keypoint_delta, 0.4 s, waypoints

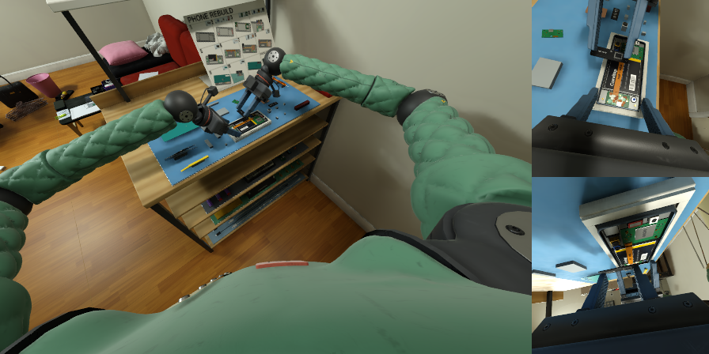R -90 441 612, -61 64 -48, 62 0 -79, 45. L -132 468 539, 54 73 42, 62 0 -79, 75. Base. Camera 507, 0 83 55, 100 0 0

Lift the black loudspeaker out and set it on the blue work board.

R530499579503502499497502505 L501507500494502504500502495 B500500499
